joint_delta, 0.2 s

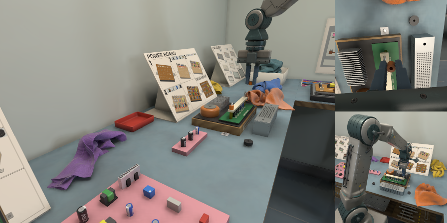R joints 29 16 12 111 -4 52 -106, 480 -146 942, 1 0 -100, -100 -1 -1, 14. Torso joints 442. Base. Camera 309 660 1105, 56 -76 -35, -81 -58 -4

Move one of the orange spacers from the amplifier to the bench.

R539455490559513486447495
